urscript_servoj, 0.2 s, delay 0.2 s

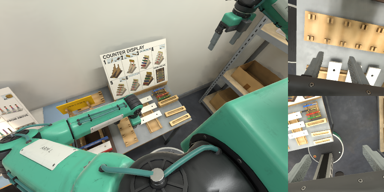R joints 73 53 -53 128 -83 115 -107, 437 -245 1254, 0 0 -100, 0 -100 0, 110. L joints 53 47 -95 118 49 -76 -8, 395 190 873, 2 2 -100, 100 6 2, 52. Torso joints 806. Base. Camera 120 272 1580, 49 -25 -83, -39 -92 5
servoj([1.2826, 0.9209, -0.9178, 2.2294, -1.4501, 2.0080, -1.8639]) # right
rq_move(0) # right
servoj([0.9167, 0.8173, -1.6607, 2.0630, 0.8581, -1.3304, -0.1414]) # left
rq_move(134) # left
set_torso([0.806])
set_base([0.000, 0.000, 0.0000])

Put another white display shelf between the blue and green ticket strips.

servoj([1.2826, 0.9213, -0.9173, 2.2310, -1.4490, 2.0076, -1.8625]) # right
servoj([0.8836, 0.6529, -1.6636, 1.9079, 0.8620, -1.3051, -0.1361]) # left
set_base([0.000, 0.000, 0.0001])
